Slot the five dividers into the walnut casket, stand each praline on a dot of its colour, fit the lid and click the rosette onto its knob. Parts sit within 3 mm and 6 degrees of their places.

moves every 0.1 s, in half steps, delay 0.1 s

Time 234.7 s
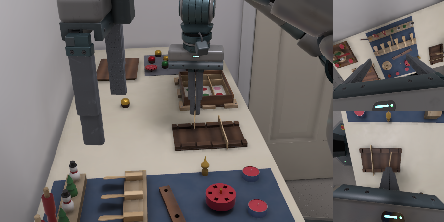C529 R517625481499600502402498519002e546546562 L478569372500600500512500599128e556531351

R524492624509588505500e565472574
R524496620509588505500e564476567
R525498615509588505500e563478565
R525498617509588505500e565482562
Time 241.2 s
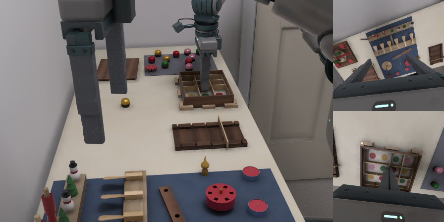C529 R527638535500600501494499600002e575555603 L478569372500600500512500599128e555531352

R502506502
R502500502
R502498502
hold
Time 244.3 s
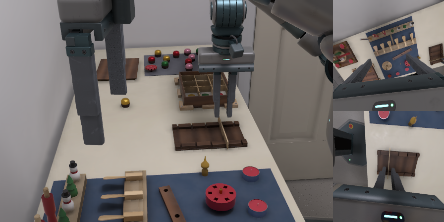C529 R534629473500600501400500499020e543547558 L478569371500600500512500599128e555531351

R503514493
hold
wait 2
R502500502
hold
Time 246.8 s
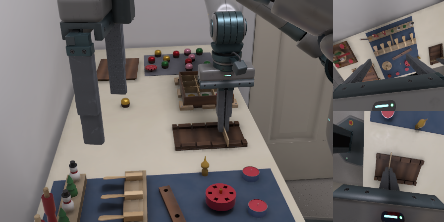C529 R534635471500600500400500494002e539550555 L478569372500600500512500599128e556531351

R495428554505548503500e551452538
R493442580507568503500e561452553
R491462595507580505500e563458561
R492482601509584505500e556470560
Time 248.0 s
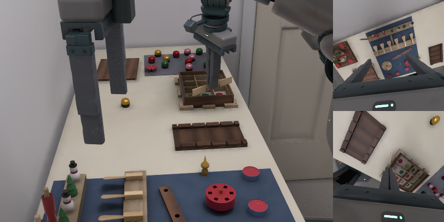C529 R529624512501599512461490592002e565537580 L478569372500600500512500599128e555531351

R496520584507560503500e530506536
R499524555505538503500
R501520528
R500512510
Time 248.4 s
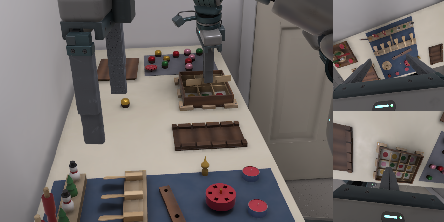C529 R528627525504599514493486599002e570538585 L478569372500600500512500599128e555531351

R500506502
R500502500500500500500
R502500500
hold
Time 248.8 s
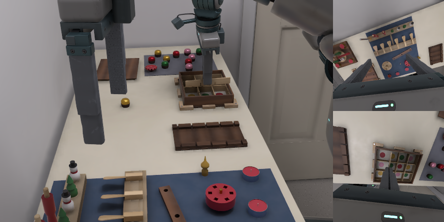C529 R528628525503599515494486599002e569539585 L478569372500600500512500599128e555531351

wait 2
R502500500
R502504500
R502508500
R502510500
R500508500
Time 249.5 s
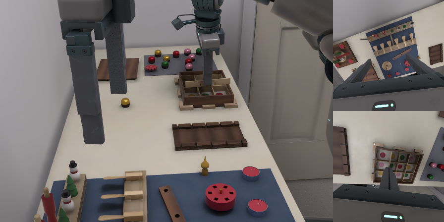C529 R528629525503599514494486599002e569539585 L478569372500600500512500599128e555531351

R498506500
R496504501
R496504501499500504500
R498506500499500506500
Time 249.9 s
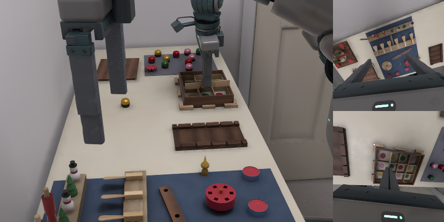C529 R527631525503599514494486599002e568540585 L478569372500600500512500599128e555531351

R502510500499500508500
R504512501
R504512501
R504512501
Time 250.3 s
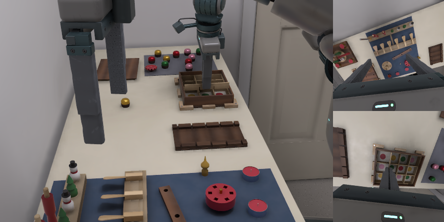C529 R527632525500599514495486599002e569540585 L478569372500600500512500599128e555531351

R504510501
R504508499
R504504497
R505504495
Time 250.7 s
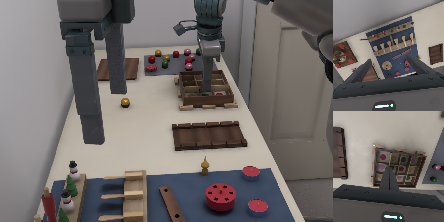C529 R527634525499599514495486599002e568540585 L478569372500600500512500599128e555531351

R505504491
R504504489498500500500
R506504487
R504504489
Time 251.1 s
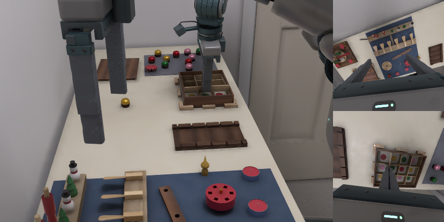C529 R527634524499599515494485599002e567540585 L478569372500600500512500599128e555531351

R504502489
R506502487
hold
hold
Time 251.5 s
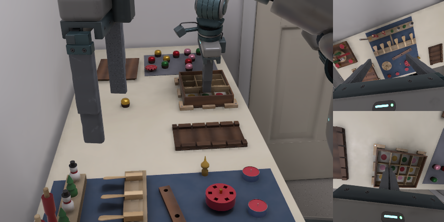C529 R527634524499599516494484599002e567539583 L478569372500600500512500599128e555531352

hold
R506502489492500499500
R505502493486500498500
R505502495482500499500
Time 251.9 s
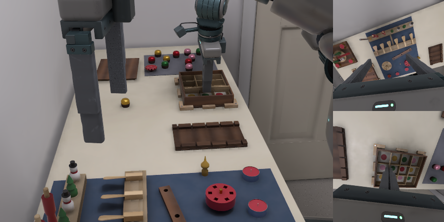C529 R527634524499599515494485599002e567540584 L478569372500600500512500599128e555531351

R504502499478500500500
R504504501480500499500e519528543
R504508501482500499500
R504512501486500498500
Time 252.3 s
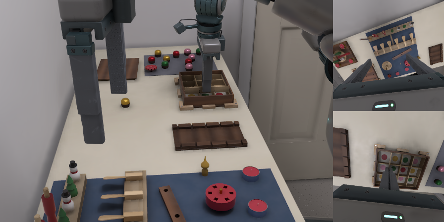C529 R527634524499600505494495600002e570543590 L478569372500600500512500599128e556531351

R504514501
R504514501
R504514501
R504514501
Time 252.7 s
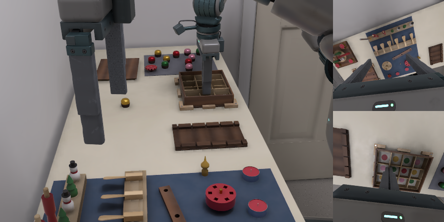C529 R527637524500600501494499600002e571547594 L478569372500600500512500599128e556531351

R504516501
R504516501
R504514501
hold
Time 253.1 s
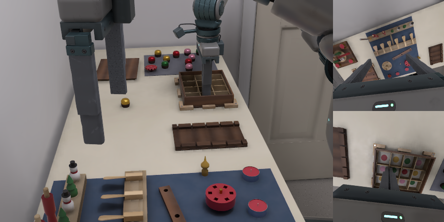C529 R527639524500600500494500600002e570547594 L478569372500600500512500599128e555531351

hold
R504500501
R504498501
hold
R504496501
hold
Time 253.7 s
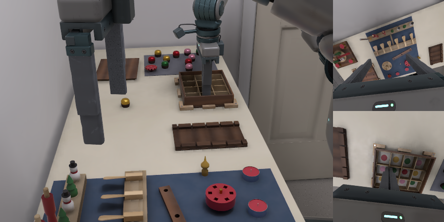C529 R527639524500600500494500600002e570548594 L478569372500600500512500599128e555531351

hold
R504498501500500500518
hold
hold
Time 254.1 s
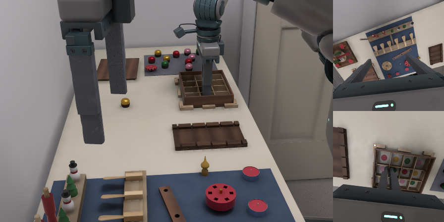C529 R528639524499600500494500600019e570548594 L478569372500600500512500599128e555531351

hold
hold
R502498500
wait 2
R502486500
R502474500
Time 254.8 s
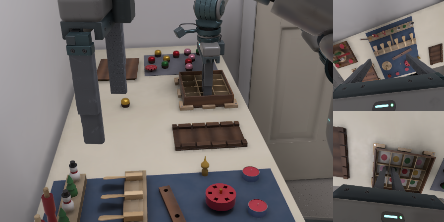C529 R528639524500600500494500600020e570548594 L478569372500600500512500599128e555531352

R502456500
R499444506e518482499
R485442531e524492512
R466450562e529506526
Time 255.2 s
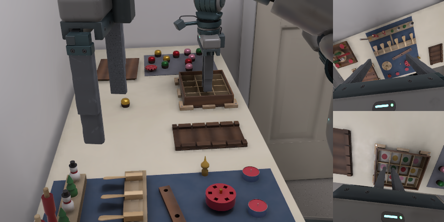C529 R527631525499600500494500600020e573545595 L478569372500600500512500599128e555531351

R447466596e527528540
R434480616500500500513e524540545
R428492629e517544544
R427498634500500500500e512544538
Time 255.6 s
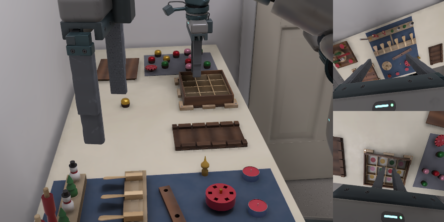C529 R519626539500600500494500600033e577548600 L478569372500600500512500599128e555531351

R427498634e504548534
R425498634e493558532
R425500636
R425500636
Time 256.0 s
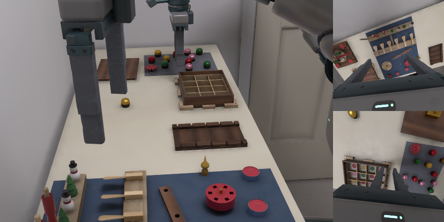C529 R505626564500600499494501600033e578559607 L478569372500600500512500599128e555531351

R425500636
R425500634
R426504632e464520488
R429510625
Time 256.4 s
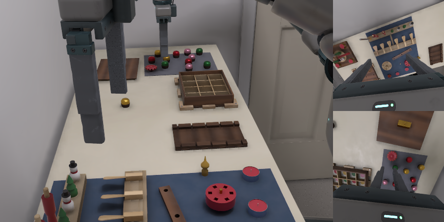C529 R494626583501600499494501600033e576563609 L478569372500600500512500599128e556531351

R442520601
R457530574
R477534542
R489528518
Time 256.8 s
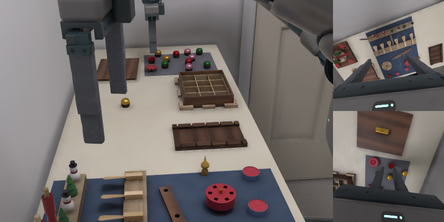C529 R485630600501600499494501600033e570567607 L478569372500600500512500599128e555531351

R497516505
hold
hold
hold
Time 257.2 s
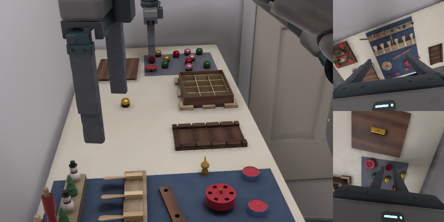C529 R484633601500600500494500600033e569569607 L478569372500600500512500599128e556531351

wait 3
R500510500500500500495
R498520500
R498524500
R498518500
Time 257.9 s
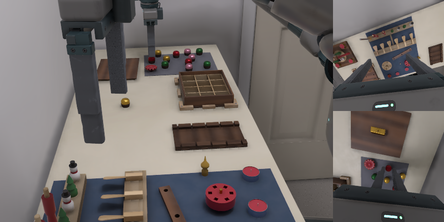C529 R484634601500600500494500600028e569570607 L478569372500600500512500599128e555531351

R500508500
hold
hold
R502498500500500500497
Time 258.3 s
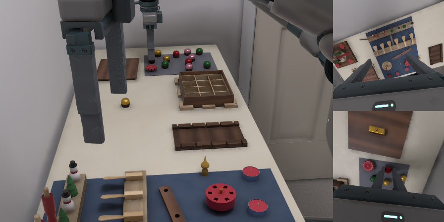C529 R483637601500600500494500600028e569571607 L478569372500600500512500599128e555531351

hold
hold
hold
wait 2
R502480498
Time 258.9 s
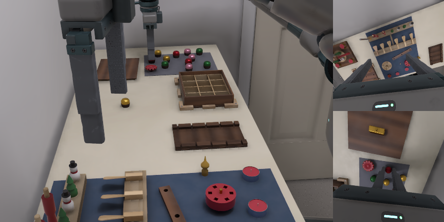C529 R483637601500600500494500600025e569571607 L478569372500600500512500599128e555531351

R503462495e496480488
R509436480
R518424461
R531432430
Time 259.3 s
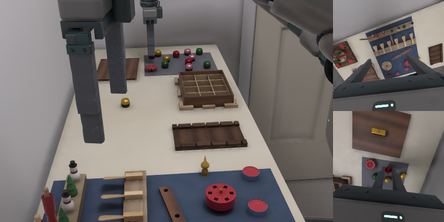C529 R484629599500600500494500600025e570567606 L478569372500600500512500599128e556531351

R541450404e517464495
R550474384e518470497
R553488378e515472495
R554496374
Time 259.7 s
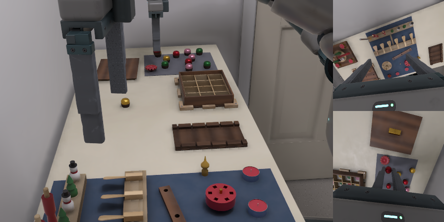C529 R491623582500600500494500600025e573561606 L478569372500600500512500599128e556531351

R552498374
R554498374
R554498374e492472477
R554498374
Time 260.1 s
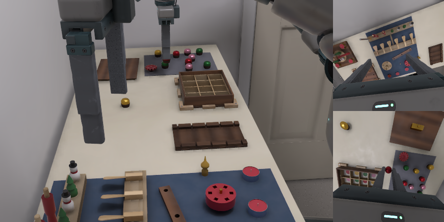C529 R499623564500600501494499600025e574559605 L478569372500600500512500599128e555531351

R554498374
R554500374
R554500374e475464458
R554502374
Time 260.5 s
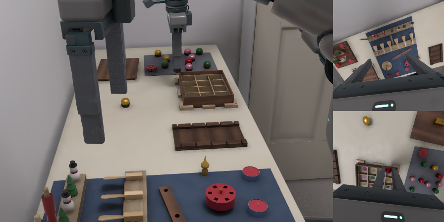C529 R507623544500600501494499600025e572554600 L478569372500600500512500599128e555532352

R553506378
R547520391
R538534411
R525546443e469498471
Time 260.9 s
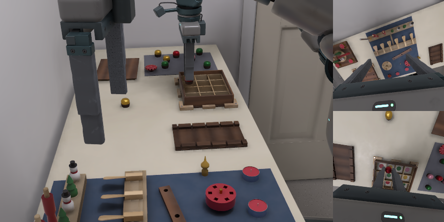C529 R515625524500600501494499600025e567548592 L478569372500600500512500599128e555531351

R514548471
R507542491
R503534495
R502524498
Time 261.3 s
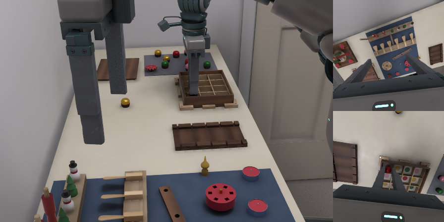C529 R517633519500600500494500600025e563548588 L478569372500600500512500599128e555531351

R502516498
hold
R502502500
hold
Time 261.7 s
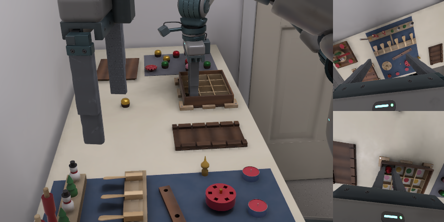C529 R517635518500600500494500600025e562549588 L478569372500600500512500599128e555531351

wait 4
R502498500500500500503
hold
hold
hold
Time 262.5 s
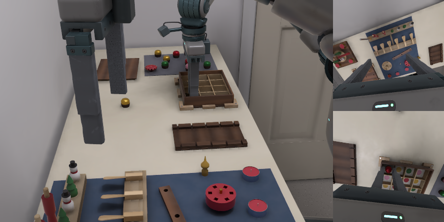C529 R517635518500600500494500600028e562549588 L478569372500600500512500599128e555531351

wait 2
R502486502
R503474504
R501456506
R502448512
R501456542e532494521
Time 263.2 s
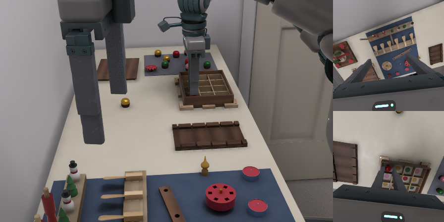C529 R517631519500600500494500600028e563548589 L478569372500600500512500599128e556531351

R502470577
R502486613
R504494633500500500505
R504496645e568546580
